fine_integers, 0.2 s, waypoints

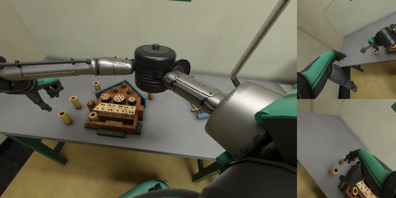R 529 131 159, 0 0 -100, 97 -24 0, 51, tips 15 14 124, 24 80 125, 7 80 125, -10 40 66, -21 39 59. L 410 331 396, 0 0 -100, -99 16 0, 96, tips 15 12 123, 21 -106 124, 4 -106 125, -13 -107 122, -28 -104 102. Base. Head -28 43. Camera 114 -39 505, 58 -34 -74, -46 -88 4
52883,13096,15927,-24764,-19318,-79,5086,1517,1394,12398,2372,7976,12545,660,7983,12495,-974,4031,6610,-2150,3948,5933,40959,33085,39636,-20322,23946,-44,9600,1507,1202,12308,2108,-10567,12423,400,-10620,12530,-1253,-10690,12154,-2813,-10437,10222,0,0,0,-4859,7499

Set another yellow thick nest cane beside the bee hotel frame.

52971,13243,14890,-24762,-19319,-83,4954,1520,1644,12398,2371,7836,12546,662,7891,12496,-980,4019,6541,-2086,3946,5868,40960,33084,39641,-20319,23945,-45,9600,1506,1202,12308,2108,-10567,12423,400,-10620,12530,-1254,-10690,12154,-2813,-10437,10222,0,-10,-1,-4855,7496
